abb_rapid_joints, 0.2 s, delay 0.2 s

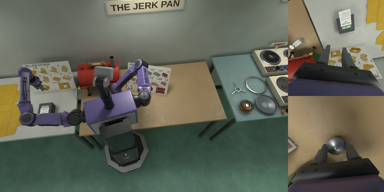R joints 97 17 43 110 -86 -54 60, 364 -75 36, 0 0 -100, -74 67 0, 56. L joints 130 82 65 90 -36 -132 21, 455 516 382, 0 0 -100, 57 82 0, 38. Torso joints 795. Base. Camera -503 -68 1591, 46 -14 -88, -30 -95 0
T_ROB_R: MoveAbsJ [96.5,17.2,43.3,109.8,-86.4,-53.6,60.3], vmax, fine, tool0;
T_ROB_R: g_MoveTo 56.3;
T_ROB_L: MoveAbsJ [130.0,81.8,64.8,89.9,-36.4,-131.8,21.1], vmax, fine, tool0;
T_ROB_L: g_MoveTo 38.1;
Set_torso [795.3];
Set_base [0.0,0.0,0.0];

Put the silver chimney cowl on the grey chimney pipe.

T_ROB_R: MoveAbsJ [106.5,21.4,46.6,117.9,-77.1,-58.7,60.5], vmax, fine, tool0;
T_ROB_R: g_MoveTo 46.3;
T_ROB_L: MoveAbsJ [130.1,81.8,64.8,90.0,-36.4,-131.8,21.2], vmax, fine, tool0;
